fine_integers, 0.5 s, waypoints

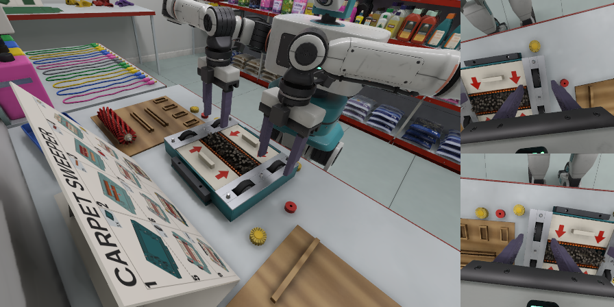R 388 -145 81, 0 0 -100, 17 99 0, 74. L 430 97 82, 0 0 -100, 17 99 0, 74. Base. Camera 821 239 428, -62 -45 -65, -64 77 8
38821,-14520,8095,-2627,-31303,46,7412,43011,9747,8164,2713,31275,47,7399,0,0,0

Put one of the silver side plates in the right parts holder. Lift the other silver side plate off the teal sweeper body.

38821,-14520,5695,-2419,-31354,12,7412,43011,9747,5764,2688,31308,48,7399,1,-2,1
